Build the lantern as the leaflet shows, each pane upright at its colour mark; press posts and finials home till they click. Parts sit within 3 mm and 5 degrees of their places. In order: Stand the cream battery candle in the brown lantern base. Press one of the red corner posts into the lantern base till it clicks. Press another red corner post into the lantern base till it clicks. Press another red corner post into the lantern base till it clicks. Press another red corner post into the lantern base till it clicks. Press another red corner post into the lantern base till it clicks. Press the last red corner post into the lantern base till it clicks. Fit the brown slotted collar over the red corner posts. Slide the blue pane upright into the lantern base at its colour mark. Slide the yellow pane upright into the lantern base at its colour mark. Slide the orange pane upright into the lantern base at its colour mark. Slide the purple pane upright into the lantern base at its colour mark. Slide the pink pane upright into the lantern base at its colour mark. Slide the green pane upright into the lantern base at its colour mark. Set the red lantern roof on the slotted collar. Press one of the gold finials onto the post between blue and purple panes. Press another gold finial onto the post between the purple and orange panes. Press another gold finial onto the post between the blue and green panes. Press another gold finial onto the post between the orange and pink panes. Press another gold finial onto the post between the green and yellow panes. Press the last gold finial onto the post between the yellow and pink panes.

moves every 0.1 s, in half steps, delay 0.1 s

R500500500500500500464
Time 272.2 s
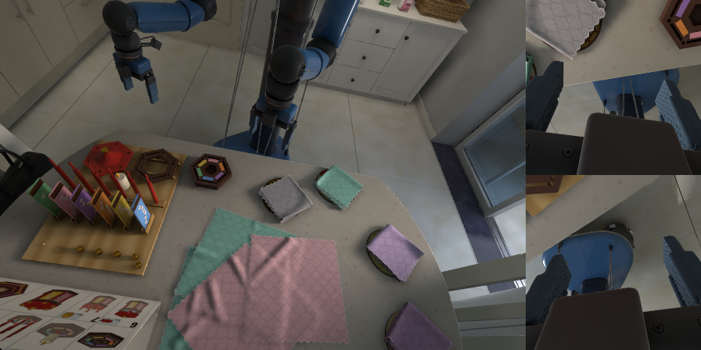C554 R422641423500600500412500548094e463594490 L525629376500600500412500547094e561596443

R500496500 L511500503498500501500
R500492500 L529502506495500504500
R501492502 L549504510493500504500
L564504516491500505500
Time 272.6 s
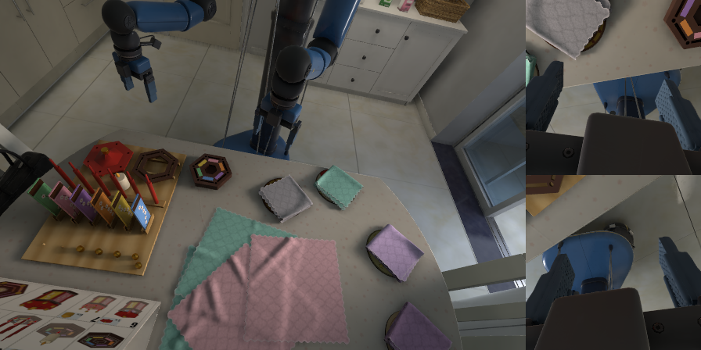C554 R422641422500600500412500548079e463594490 L529630377498600498412500547094e563596445

L570504516487500506500
R500498500 L574506514487500506500
L572506515489500506500
L572506515489500506500
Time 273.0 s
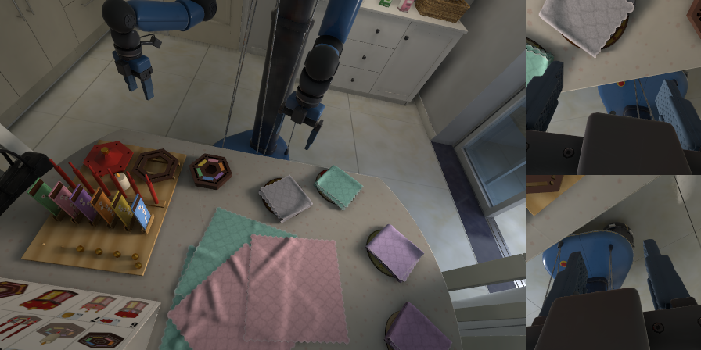C554 R422640423500600500412500548058e463594490 L547631381493599488412500548094e572599461

R500500500 L571504513487500506500
L571504513487500506500
L562504512490500503500
L549504510492500502500
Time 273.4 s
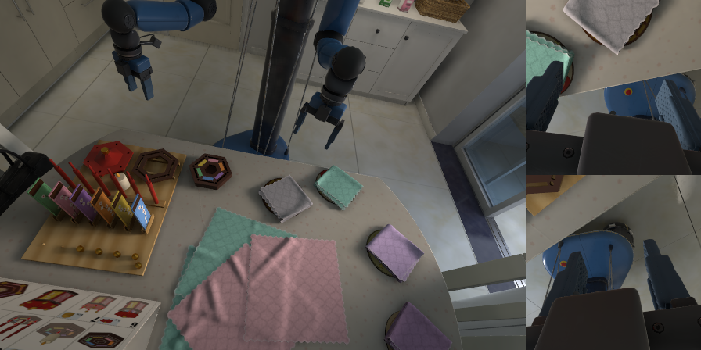C554 R422640423500600500412500548058e463594490 L561632384489597480412499548094e573598470

L529502506494500502500
hold
L500500500
hold
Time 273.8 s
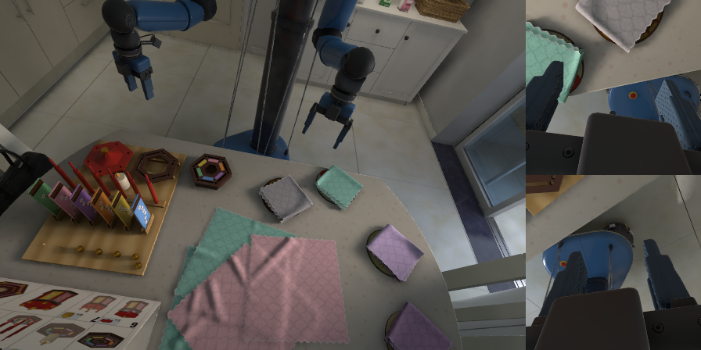C554 R422640423500600500412500548058e463594490 L566632385488597477412500548094e573598475

hold
B501498504
B503494513
B506489525
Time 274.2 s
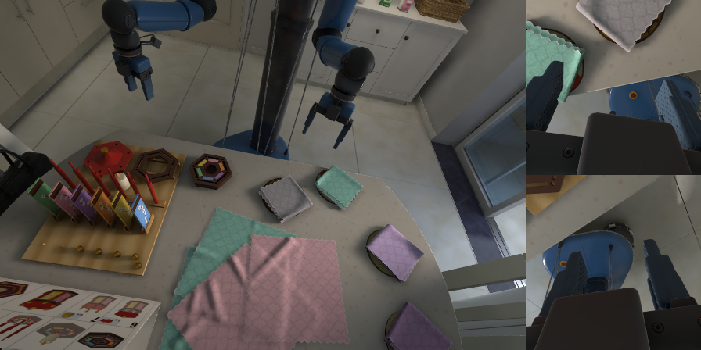C554 R423640421500600500411500546058e462594489 L567632386488597477411500546094e572598476

B508483538
B511478549
B514475558
B516472565
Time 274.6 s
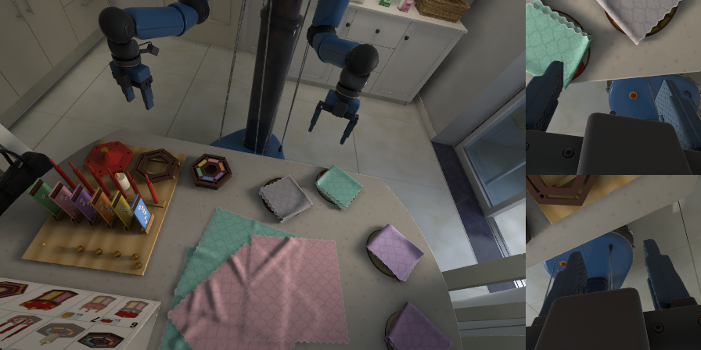C554 R426640405500600500405500533058e455594479 L574632391492597475406500533094e566598481

B517470570
B518469574
B518468575
B517469573
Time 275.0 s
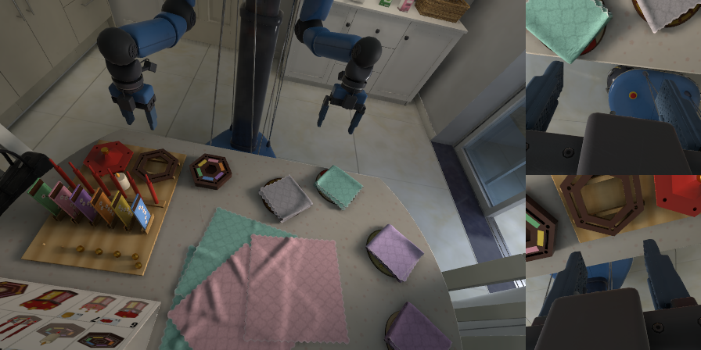C554 R434640385500600500401500514058e449594465 L581632400497597474401500514094e558598487

B516471568
B515473562
L503500501 B513476555
B510481546
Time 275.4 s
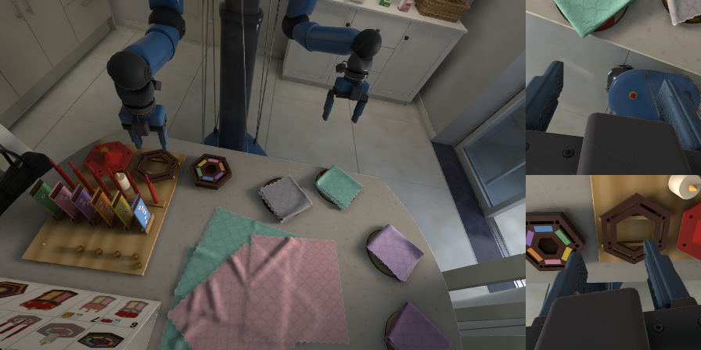C554 R447640365500600500400500491058e444594444 L588632413503597474400500491094e544598492

B507486534
B505491521
B502496509
hold
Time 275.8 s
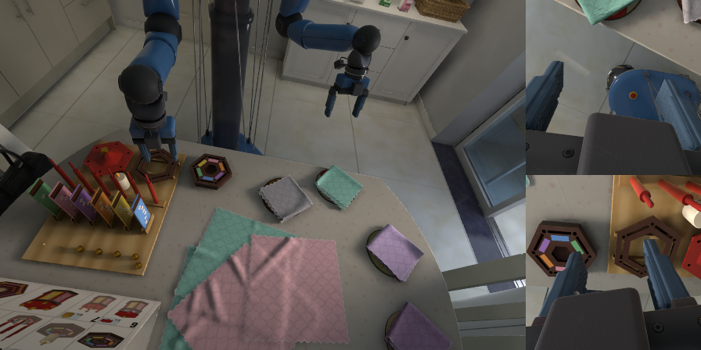C554 R453640358500600500401500484058e444594437 L589632417504597474401500484094e540598492

hold
hold
hold
hold
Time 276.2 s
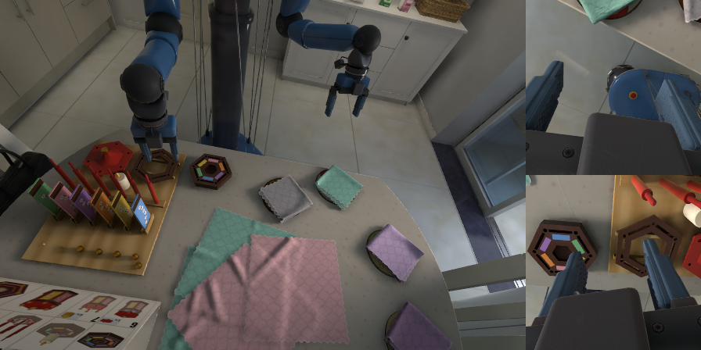C554 R453640359500600500401500484058e444594437 L590632417504597474401500484094e540598493

R484510501496504501500
R466522506492510501500
R449534510487518500500
R433542515485522500500
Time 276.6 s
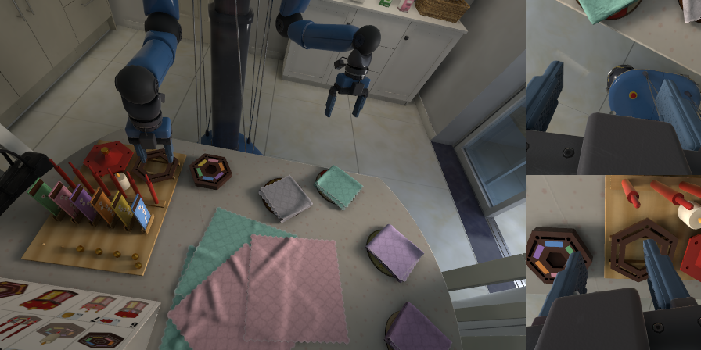C554 R446645360500600494400499492058e442596443 L590632417504597474401500484094e540598492

R425548515484522501500
R425550513482524502500
R425550513482524502500
R425548513482524502500
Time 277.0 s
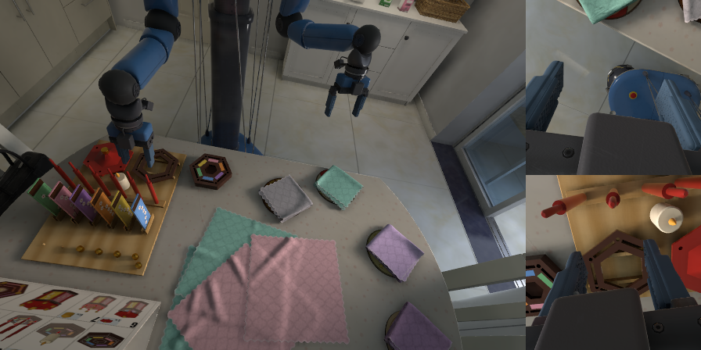C554 R429656363497598482400499510058e440598453 L590632417504597474401500484094e540598492

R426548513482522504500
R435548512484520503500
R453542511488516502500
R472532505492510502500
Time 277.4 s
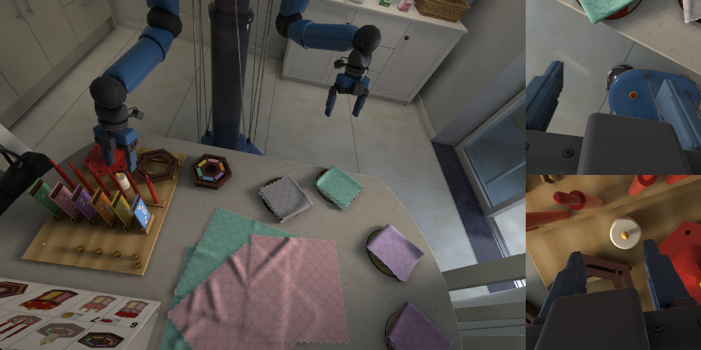C554 R416665365493596472403500524058e439598458 L590632417504597474401500484094e540598492

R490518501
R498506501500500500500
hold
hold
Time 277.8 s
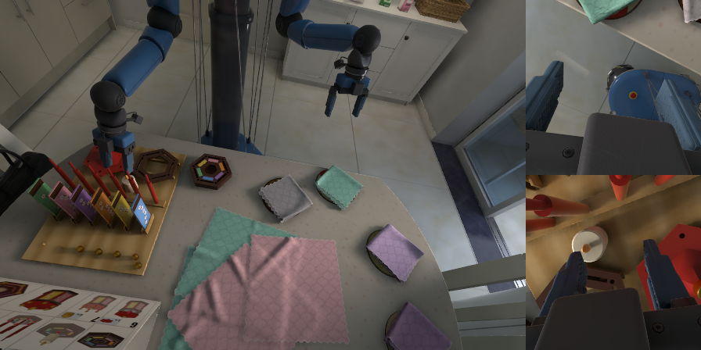C554 R414669365492595470404500526058e439598459 L590632417504597474401500484094e540598492

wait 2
R520494496500496500500
R537488492500490500500
R534496494500490500500
R522508497500494500500
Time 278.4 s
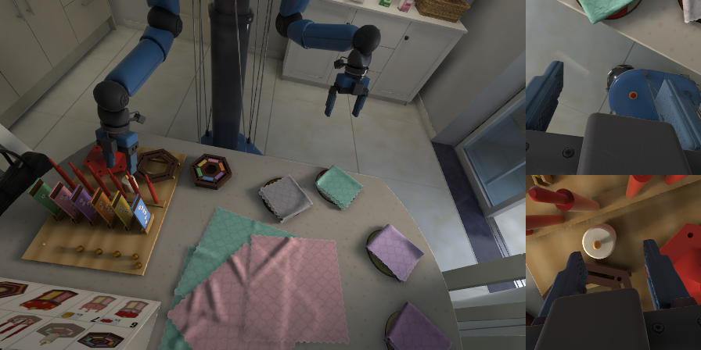C554 R419667364493595470402500522058e440599459 L590632417504597474401500484094e540598493

hold
R502502499
hold
hold
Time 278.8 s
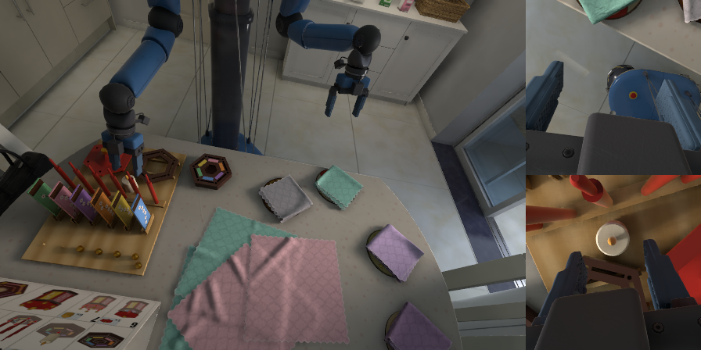C554 R421669364494595470402500520058e440599459 L590632417504597474401500484094e540598492

R499512496
R499526492
R498538488500498500500
R495544485
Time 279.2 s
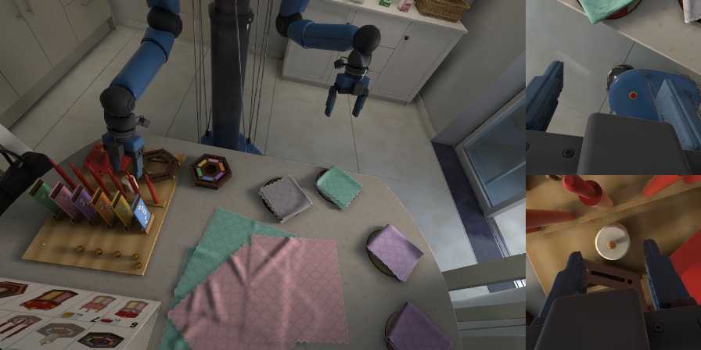C554 R421673363494595470402500520058e439598456 L590632417504597474401500484094e540598493

R496540487
R497528490
R499514496
hold
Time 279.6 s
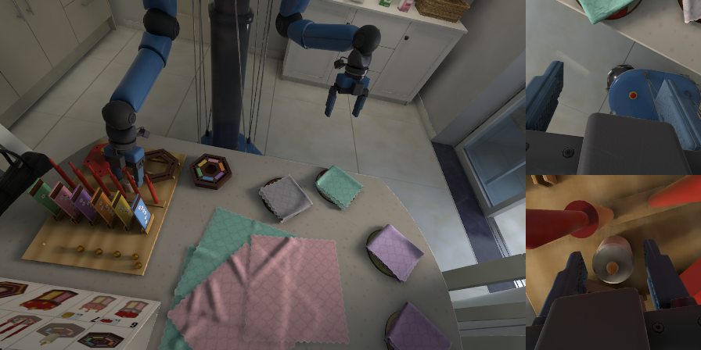C554 R420680360494595470402500519058e438598452 L590632417504597474401500484094e540598492

hold
R500498500500500500474
hold
hold
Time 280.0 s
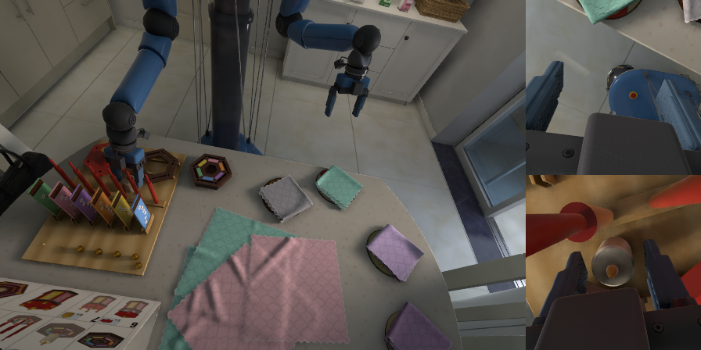C554 R420680360494595470402500519058e438598452 L590632417504597474401500484094e540598493

R500500500
hold
hold
hold
R500500500500500500495
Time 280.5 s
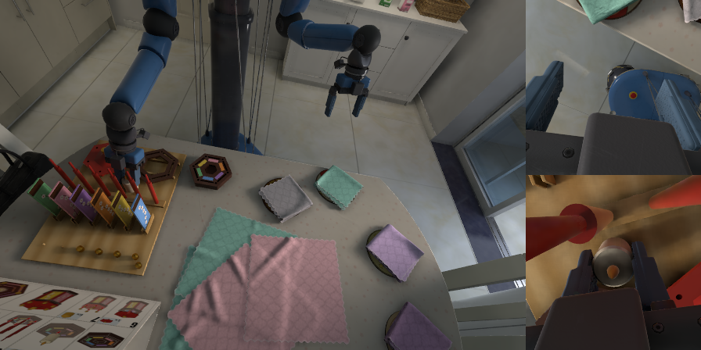C554 R420681360494595470402500519037e438598452 L590632417504597474401500484094e540598492

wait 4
R504484501
R509466503
R523462507500502500500
R540468515
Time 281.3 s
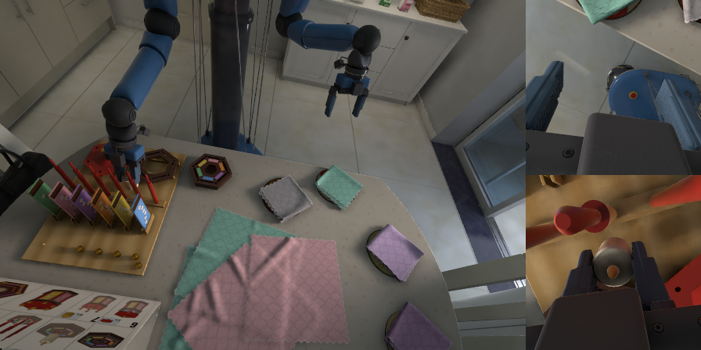C554 R423675361494595470402500520037e439598455 L590632417504597474401500484094e540598492

R562476522500504500500
R581486531
R588492533500504500500
R590496532499506498500
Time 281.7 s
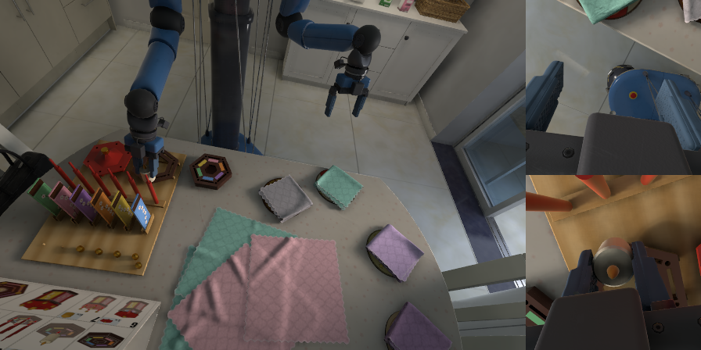C554 R436671366493595470403499522037e441599461 L590632417504597474401500484094e540598493

R592498534499506498500
R592496534500504500500
R590496532502504499500
R590496532501506497500
